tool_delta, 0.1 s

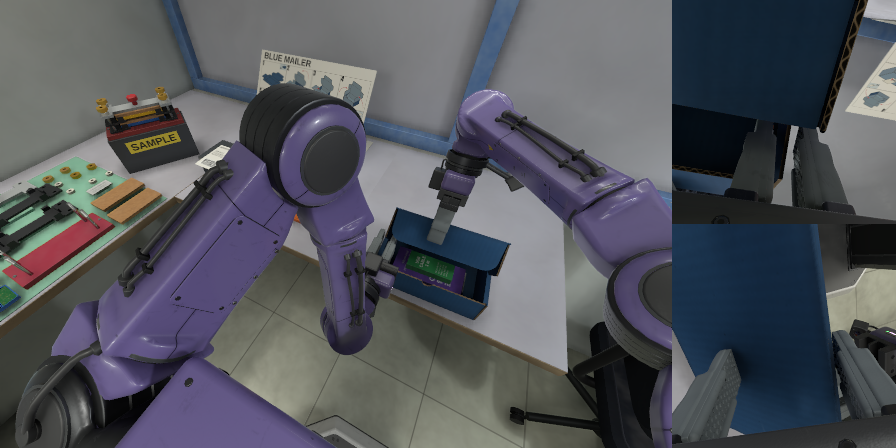R 207 422 364, -17 93 -32, -42 -36 -83, 70. L 111 467 373, 45 -2 89, -89 1 45, 18. Base. Camera 575, 0 75 66, 100 0 0

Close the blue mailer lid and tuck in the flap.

R500497503500500500499 L505526466 B500500500
